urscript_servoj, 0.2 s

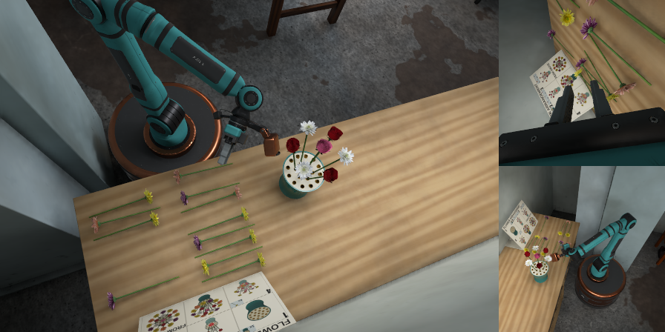R joints -33 -20 129 -63 78 20, 487 49 962, 51 -70 -49, -23 44 -87, 28. Base. Camera 832 -184 1968, -26 28 -92, 51 85 11
servoj([-0.5834, -0.3475, 2.2597, -1.0914, 1.3638, 0.3557])
rq_move(190)
set_base([0.000, 0.000, 0.0000])

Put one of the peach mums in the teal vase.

servoj([-0.4882, -0.2943, 2.2165, -0.9850, 1.3913, 0.6495])
set_base([0.000, 0.000, -0.0001])
